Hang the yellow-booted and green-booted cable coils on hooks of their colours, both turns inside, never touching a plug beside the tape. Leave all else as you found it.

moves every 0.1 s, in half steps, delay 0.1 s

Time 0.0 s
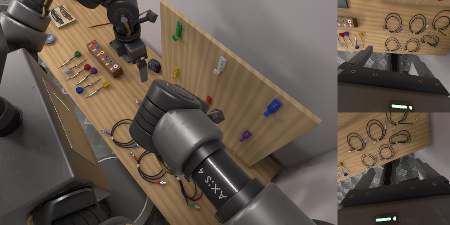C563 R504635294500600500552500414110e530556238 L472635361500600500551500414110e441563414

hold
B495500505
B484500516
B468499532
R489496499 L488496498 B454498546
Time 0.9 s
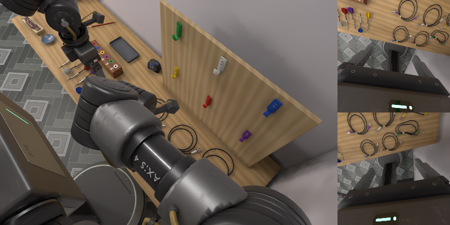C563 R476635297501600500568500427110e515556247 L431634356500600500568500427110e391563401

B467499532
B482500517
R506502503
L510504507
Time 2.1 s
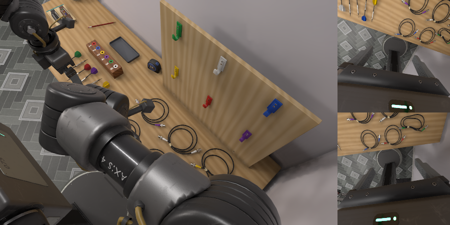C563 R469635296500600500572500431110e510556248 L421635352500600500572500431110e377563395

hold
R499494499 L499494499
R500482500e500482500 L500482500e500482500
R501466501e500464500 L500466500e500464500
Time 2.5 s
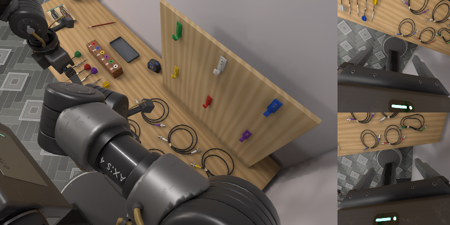C563 R469634296500600500572500431110e510555248 L421633352500600500572500431110e377562395

R500450500e500452500 L500450500e500452500
R499442499e497448497 L499442499e497448497
R499444499e497450497 L499444499e497450497
R499454499e500454500 L500454500e500454500
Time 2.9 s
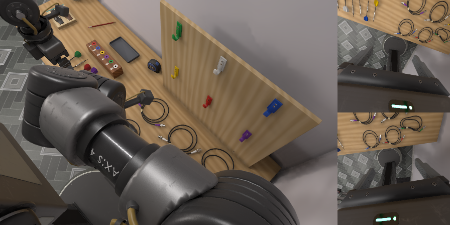C563 R469623296500600500572500431110e509545247 L421622352500600500572500431110e377552395

R500454500e500454500 L501456501e500454500
R501454501e500454500 L501454501e500454500
R501456501e500456500 L500456500e500456500
R500458500e501456501 L499458499e500458500
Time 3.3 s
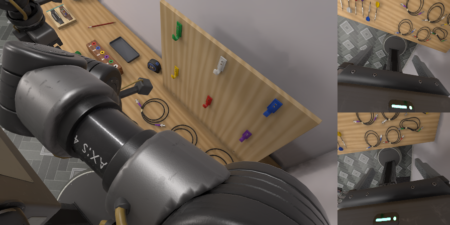C563 R469615296500600500572500431110e509538247 L421615352500600500572500431110e377545395

R499462499e501458504 L499462499e503460503
R499474499e503468506 L500474500e504470504
hold
hold
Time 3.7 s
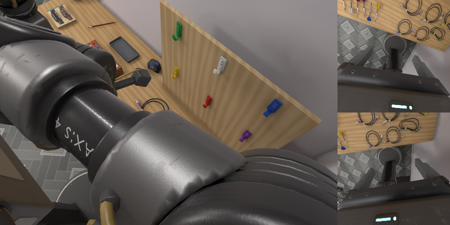C563 R469609296500600500572500431110e510530248 L421608352500600500572500431110e377537395

hold
hold
hold
hold
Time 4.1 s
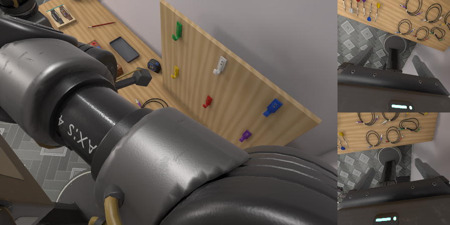C563 R469609296500600500572500431110e510530248 L421608352500600500572500431110e377537395

R499502504501502501500
R499506513504506501500 L500500500
R498514526507510504500
R496520538513516507500
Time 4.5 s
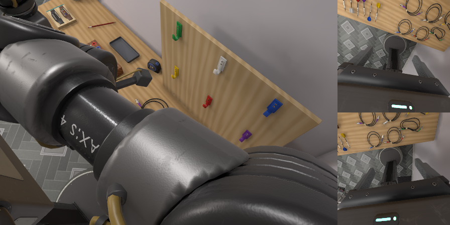C563 R469610298499600503570503428110e511532249 L421608352500600500572500431110e377537395

R492526551520524511500
R490532565524534515500e531552519
R487536577527542521500e536566523
R487538588530550526500e539576523
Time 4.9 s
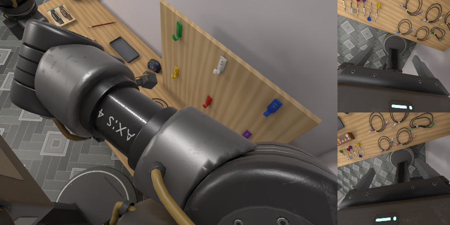C563 R467616310492598518552520417110e516541253 L421608352500600500572500431110e377537395

R487540596533560532500e540584522
R489538601535568539500e539596521
R493536602535576547500e536604515
R502534599533584555500e533612509
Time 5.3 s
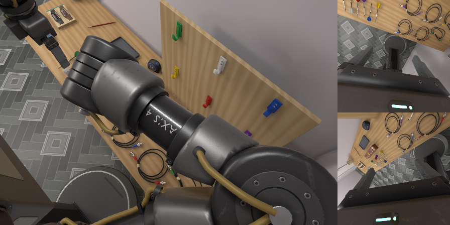C563 R464624330482587545504546412110e523559258 L421608352500600500572500431110e377537395

R514534595534590560500e527620507
R526536589532596565500e523626502
R541538576531598569500e517626494
R556544560530602573500e510630484
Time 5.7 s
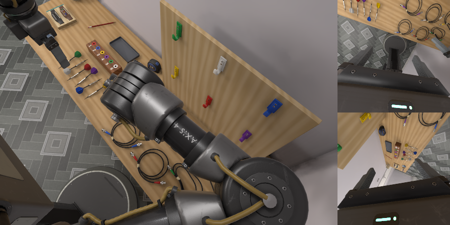C563 R469631347486568572433548443110e527582259 L421608352500600500572500431110e377537395

R570548543528602572500e502628480
R580556521528602572500e494628472
R585562501528600566500e492620468
R589570480527600562500e484612468
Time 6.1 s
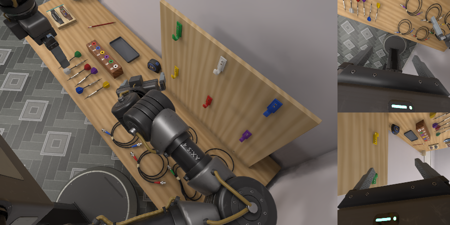C563 R481640353508553584401515500110e528600256 L421608352500600500572500431110e377537395

R586572463526596556500e481604465
R578574448526590548500e477592461
R570572437525584541500e475582459
R560564433522574532500e477570464
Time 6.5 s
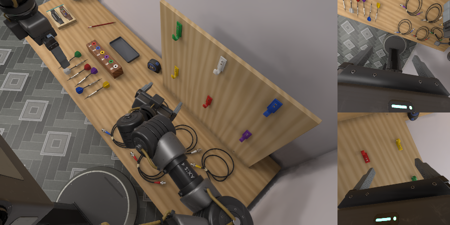C563 R499656344545548575427471562110e523624247 L421608352500600500572500431110e377537395

R550558431519564527500e477558466
R539550437516554518500
R529540444513546513500
R519528457509534508500
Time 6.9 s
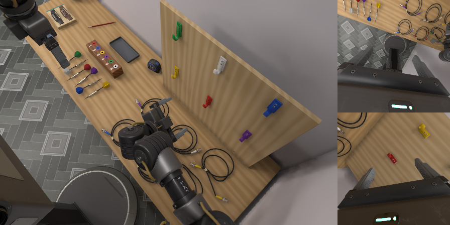C563 R507665333562549561457455579110e520632242 L421608352500600500572500431110e377537395

R512520470506522506500
R505510486503510503500
R501502496
hold
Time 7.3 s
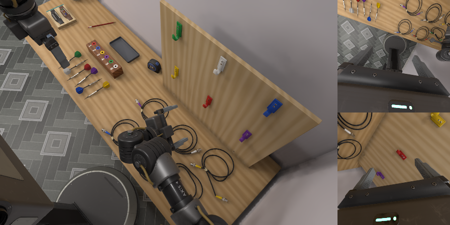C563 R509669328568549554470451582110e518635240 L421608352500600500572500431110e377537395

hold
R504504496500506503500
R511510491503512506493
R521520484507524513500
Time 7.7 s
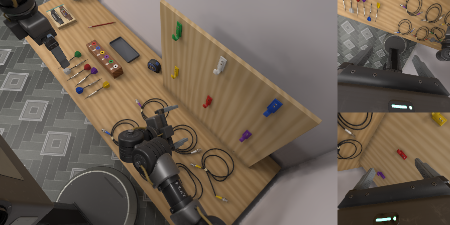C563 R510669328569550553473451583110e518636239 L421608352500600500572500431110e377537395

R532528481510534518487
R539538474513542524500
R545540471515548525493
R548542468516552527500
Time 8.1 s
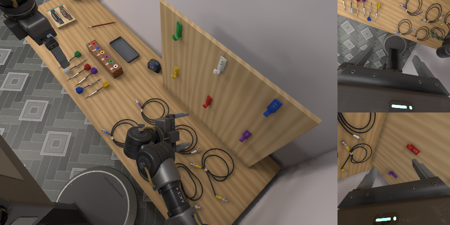C563 R518676323573557537505442581090e512645234 L421608352500600500572500431110e377537395

R548546468516552527494
R548544468516552527500
R546544470516552527493
R546544470515552528500
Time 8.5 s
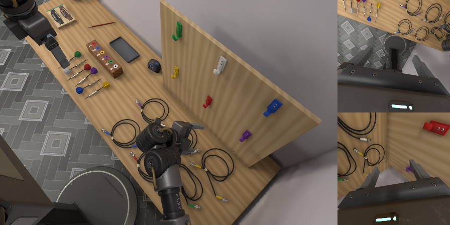C563 R528685317570569518544439566077e503656231 L421608352500600500572500431110e377537395

R548542471516550527494
R548542471516550527500
R548542471516552527493
R548544471516552527500
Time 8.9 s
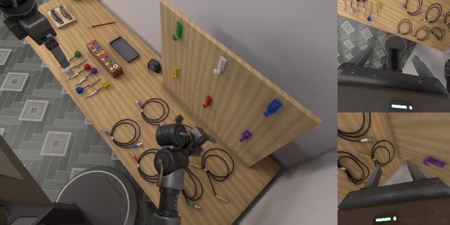C563 R537694311559581502574445539064e492665234 L421608352500600500572500431110e377537395

R548542471516552527494
R549542469516552527500
R549542469516552527493
R549542472516552527500
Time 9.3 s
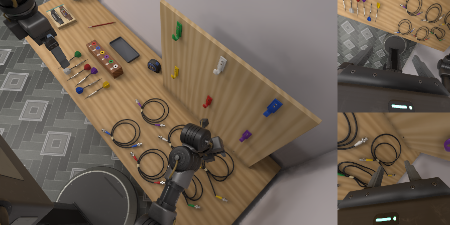C563 R546702305543590494590457508052e486669240 L421608352500600500572500431110e377537395

R549542472516552527494
R549540472515552528500
R548540474515550525495
R543536475513546524500
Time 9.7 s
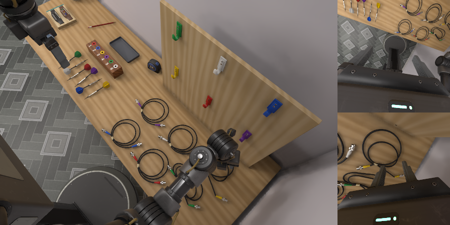C563 R556713298519598492592479467040e486667254 L421608352500600500572500431110e377537395

R538532478512540520500
R528520485509528514500
R520512491507520510500
R510504496
